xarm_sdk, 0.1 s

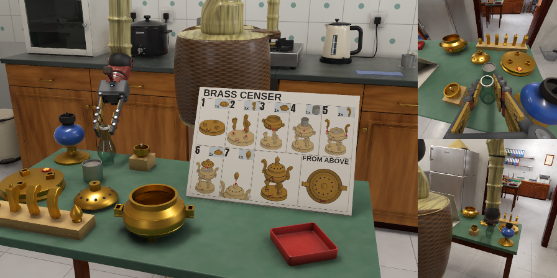R 456 -343 117, 82 0 -57, -1 -100 0, 32. Camera 1680 58 551, -93 -6 -35, -7 100 0
arm.set_servo_cartesian([456.1, -343.0, 117.3, -179.6, -55.3, -0.7])
arm.set_gripper_position(203)

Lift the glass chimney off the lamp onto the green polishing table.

arm.set_servo_cartesian([455.7, -342.8, 117.5, -179.6, -55.4, -0.6])
arm.set_gripper_position(389)
